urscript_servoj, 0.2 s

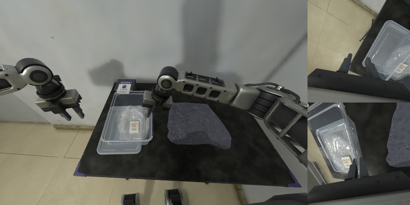R joints 64 28 -76 102 72 -79 74, 418 -19 111, 3 29 -96, -7 -95 -29, 7. L joints 87 64 -97 109 86 -82 53, 412 291 146, 0 0 -100, 13 -99 0, 40. Torso joints 414. Base. Head -5 48. Camera 119 -7 525, 67 -6 -74, -9 -100 0
servoj([1.1148, 0.4833, -1.3326, 1.7739, 1.2550, -1.3750, 1.2897]) # right
rq_move(238) # right
servoj([1.5255, 1.1144, -1.6917, 1.9026, 1.5007, -1.4261, 0.9234]) # left
rq_move(161) # left
set_torso([0.414])
set_base([0.000, 0.000, 0.0000])
set_head([-0.0890, 0.8361])

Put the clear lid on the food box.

servoj([1.0995, 0.6058, -1.3112, 1.8394, 1.2899, -1.3664, 1.2316]) # right
rq_move(255) # right
servoj([1.4762, 0.9977, -1.7110, 1.8283, 1.4654, -1.3735, 0.8341]) # left
set_base([0.000, 0.000, -0.0005])
